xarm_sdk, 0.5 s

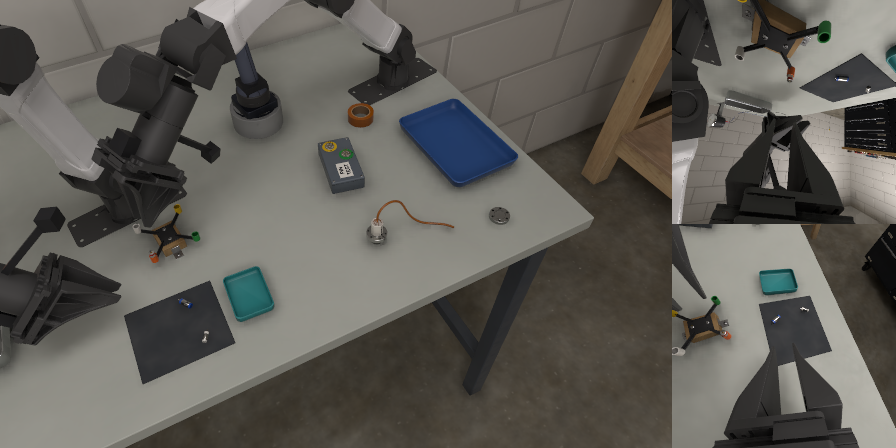R 274 -380 82, 37 63 -69, 93 -27 25, 22. L 204 -291 112, 17 -73 -67, 98 22 1, 22. Camera 775 -338 691, -53 35 -78, 58 81 -3
right.set_servo_cartesian([273.6, -380.0, 82.4, 159.6, -42.9, 87.9])
right.set_gripper_position(252)
left.set_servo_cartesian([203.9, -291.5, 112.3, 179.0, 48.1, 101.9])
left.set_gripper_position(255)

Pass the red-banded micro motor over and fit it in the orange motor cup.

right.set_servo_cartesian([273.5, -379.7, 82.4, 159.7, -42.9, 87.9])
left.set_servo_cartesian([203.7, -290.6, 117.9, 179.0, 48.5, 101.9])
